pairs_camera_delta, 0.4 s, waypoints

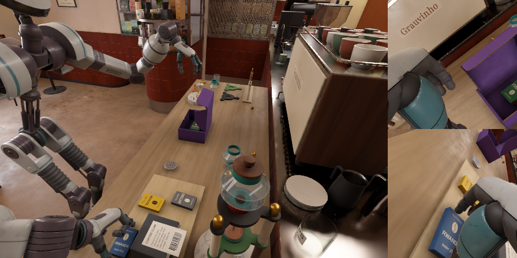R -232 360 639, 32 82 47, 24 -55 80, 73, tips 21 -6 153, 22 122 154, 9 54 93. L -31 -342 1182, 8 83 55, -92 -16 36, 68, tips 22 -14 153, 30 -102 154, 6 -102 155. Base. Camera 693, 1 -82 -57

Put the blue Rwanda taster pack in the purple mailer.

R: position x=+0 y=+0 z=+1 rotation rx=-0.1 ry=+0.0 rz=+0.0 grip=-5 thumb thumb_x=+1 thumb_y=+4 thumb_z=+0 index index_x=+0 index_y=-5 index_z=+0 middle middle_x=+0 middle_y=+0 middle_z=+0 | L: position x=+0 y=+0 z=+0 grip=+1 thumb thumb_x=+0 thumb_y=+0 thumb_z=+0 index index_x=+0 index_y=+0 index_z=+0 middle middle_x=+1 middle_y=+0 middle_z=+0 | base forward=+0 left=+0 turn_left=+0.0
